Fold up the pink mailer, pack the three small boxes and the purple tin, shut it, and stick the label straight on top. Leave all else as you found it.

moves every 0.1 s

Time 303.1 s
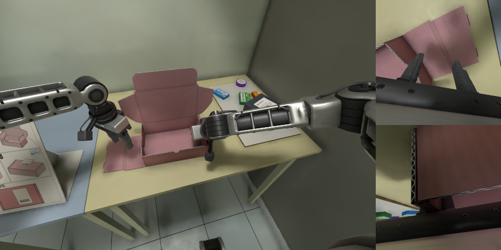C547 R513620350487581557402500479010e586548305 L442610329508600499408507538057e393539275 E490547

R516501504 L482516496498455498500
R515502504 L484517496499460498500
R510506502 L489519498499473499500e495505493
R504510500 L494521499500486500500
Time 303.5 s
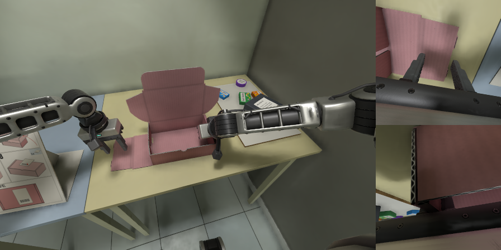C547 R519620352487581557402500479010e590547303 L436617327510599502402510483052e389543271 E490547

R502515500 L499519500500494500500
R502519500 L500515500
R502519500 L500508501
L500504501
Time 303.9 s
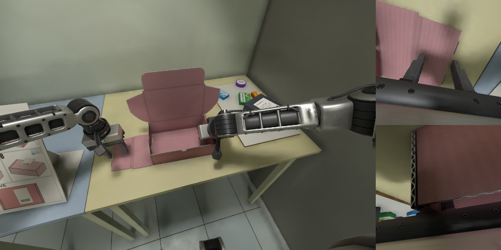C547 R519621352487582556402500479010e590547304 L435623328510599503403511478052e390545271 E490547

hold
hold
L503501505500502500500
L505501509500503500500
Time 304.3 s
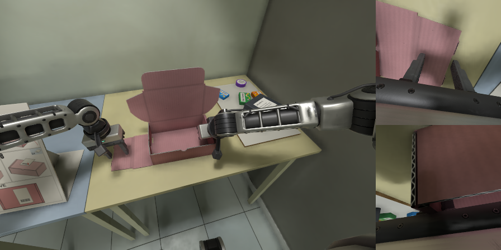C547 R519621352488582555402500479010e590547304 L436623328510599503403510479052e390545272 E490547

L504500508
L503499504
L503494503
L504486503
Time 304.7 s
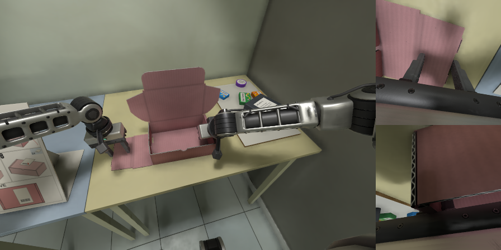C547 R519621352488583555402500479011e590547304 L436622329510600502402510480052e391545273 E490547

L507477504
L512471505500500499497
L520468506
L523469506500501499494
